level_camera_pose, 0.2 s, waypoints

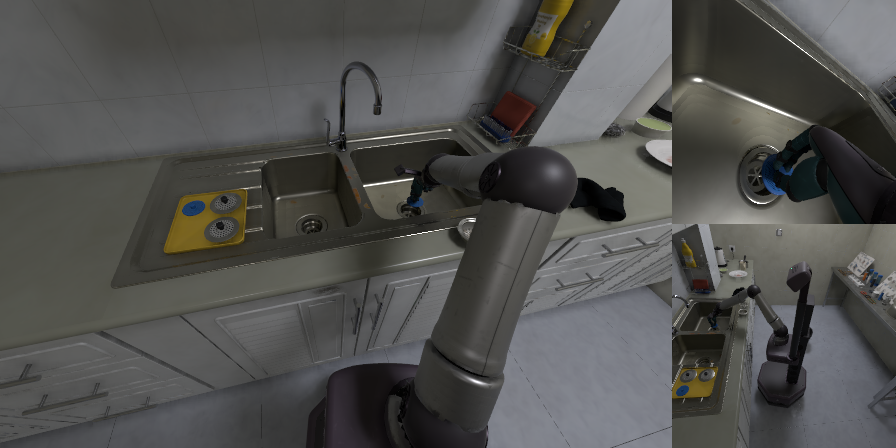R 281 600 660, 0 100 -1, 18 1 98, 2, tips 15 37 124, 24 52 125, 5 57 125, -10 43 56, -22 42 51. Base. Head 2 48. Camera 1335, 0 75 67, 100 0 0
R570650415500600499518501598002t500500500i500500500m500500500r500500500l500500500 B500500500 E500500

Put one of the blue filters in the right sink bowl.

R570662416500600500519500598000t499511496i499498499m500491496l501499501
